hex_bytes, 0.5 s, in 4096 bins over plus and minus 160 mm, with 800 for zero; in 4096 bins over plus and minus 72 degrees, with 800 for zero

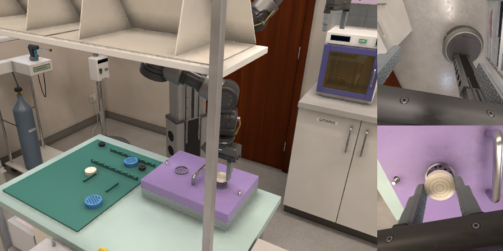R 119 647 973, 0 100 0, -85 0 53, 42. L 631 249 1521, 0 100 0, -83 0 -56, 110. Base. Camera 760, 1 43 90, 100 -1 0

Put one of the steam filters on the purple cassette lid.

800802918800800800B20800800800800800800000800800800
